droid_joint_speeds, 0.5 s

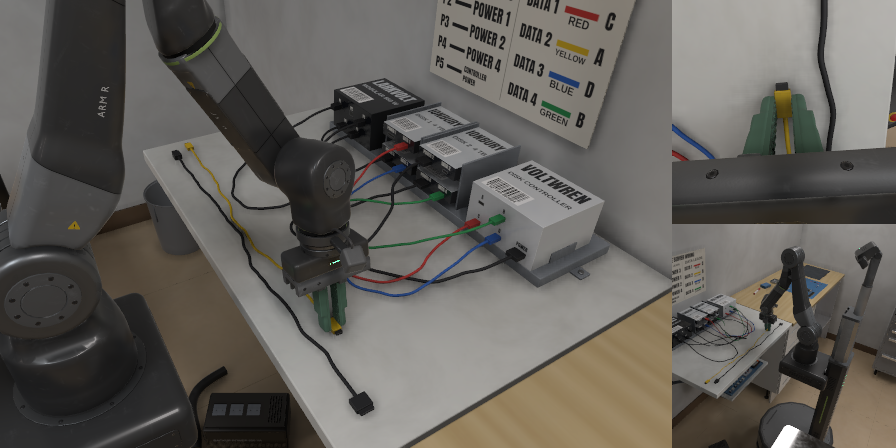R joints 2 31 120 -20 30 105, 385 -108 16, 0 -17 -99, -100 -1 0, 13. Torso joints 490. Base. Camera 114 -567 575, 41 69 -59, 86 -51 1

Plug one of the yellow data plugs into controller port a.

[-0.04, -0.12, -0.02, 0.07, 0.13, -0.13, 1.00, 0.000, 0.000, 0.000, 0.000]
